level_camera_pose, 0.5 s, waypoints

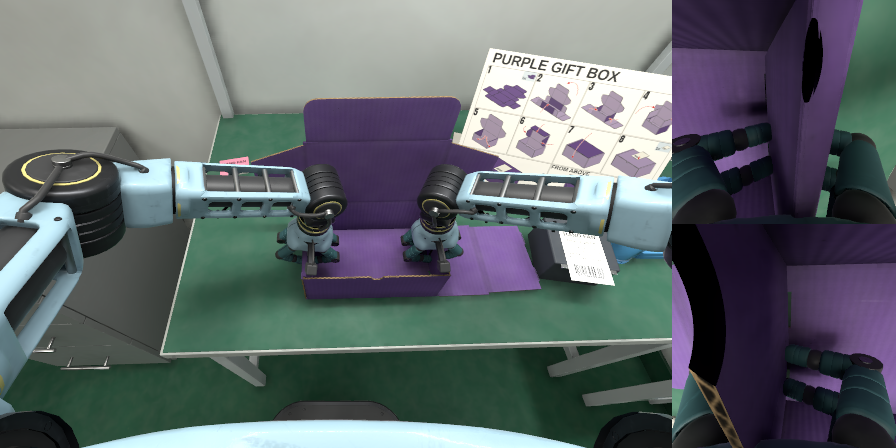R 201 628 329, 14 99 2, -99 14 -3, 0, tips 19 -7 109, 19 7 108, -19 5 106, -19 -10 107. L -69 614 316, -22 98 0, -98 -22 -3, 3, tips 19 4 106, 19 -16 103, -19 -16 104, -19 4 105. Base. Head 0 57. Camera 641, 0 84 54, 100 0 0
R550657332514599502401514497000t500500500i500500500m500500500r500500500 L483654329478598500402478497003t500500500i500500500m500500500r500500500 B500500500 E500500

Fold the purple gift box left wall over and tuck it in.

Rt500504498i500493494m500496498r500504497 L485654330493600500400493497031t500519503i500489508m500490507r500519503
